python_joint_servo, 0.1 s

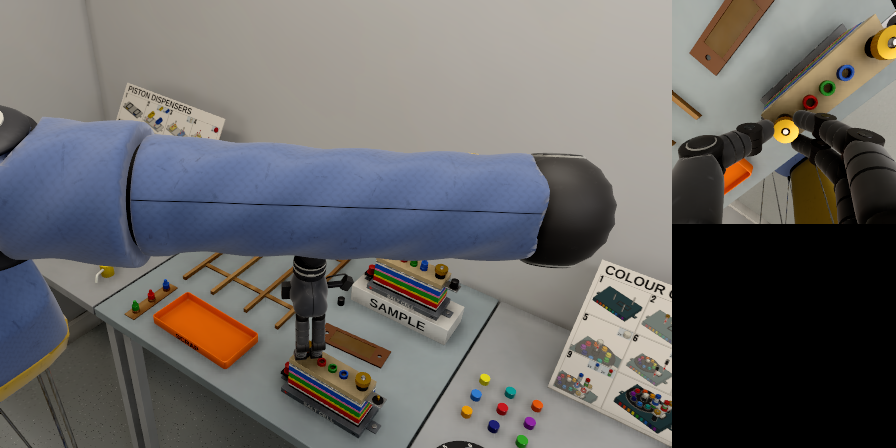R joints 93 57 -120 128 -67 -15 -67, 525 -326 129, -2 -1 -100, -72 -70 1, 19, tips 0 -22 176, 15 19 177, -15 19 177. Torso joints 905. Base. Camera -131 -750 948, 72 41 -56, 54 -84 7
arm.servo_j([1.622, 1.001, -2.094, 2.229, -1.178, -0.256, -1.170])
arm.gripper.move(0.019)
arm.move_thumb(0.000, -0.022, 0.176)
arm.move_index(0.015, 0.019, 0.177)
arm.move_middle(-0.015, 0.019, 0.177)
torso.move(0.905)
base.move(0.000, 0.000, 0.000)

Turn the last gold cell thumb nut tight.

arm.servo_j([1.619, 1.009, -2.083, 2.227, -1.179, -0.249, -0.743])
arm.gripper.move(0.004)
arm.move_thumb(0.000, -0.011, 0.172)
arm.move_index(0.015, 0.012, 0.175)
arm.move_middle(-0.015, 0.012, 0.175)
torso.move(0.904)
